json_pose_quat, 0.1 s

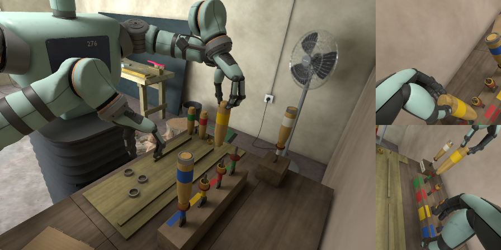R 447 -59 189, 2 0 -100, 76 65 1, 44, tips 13 11 104, 20 67 105, 5 67 105. L 549 116 296, 0 0 -100, -99 17 0, 16, tips 13 -23 104, 20 -53 106, 5 -52 105. Base. Camera 775 -316 491, -54 69 -48, 77 64 5
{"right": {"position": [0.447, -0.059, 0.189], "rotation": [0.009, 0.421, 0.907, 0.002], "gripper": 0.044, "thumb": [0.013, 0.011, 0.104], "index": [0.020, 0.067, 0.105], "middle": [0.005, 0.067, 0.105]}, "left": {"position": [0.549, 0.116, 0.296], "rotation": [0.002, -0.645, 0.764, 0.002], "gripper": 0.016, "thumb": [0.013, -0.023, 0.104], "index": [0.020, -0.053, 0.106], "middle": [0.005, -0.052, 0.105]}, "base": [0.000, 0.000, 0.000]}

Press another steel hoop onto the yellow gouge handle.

{"right": {"position": [0.415, -0.057, 0.135], "rotation": [0.006, 0.421, 0.907, -0.002], "index": [0.021, 0.067, 0.105]}, "left": {"position": [0.565, 0.060, 0.304], "rotation": [0.002, -0.644, 0.765, -0.003], "gripper": 0.001, "thumb": [0.015, -0.040, 0.099], "index": [0.019, -0.044, 0.103], "middle": [0.005, -0.047, 0.103]}}
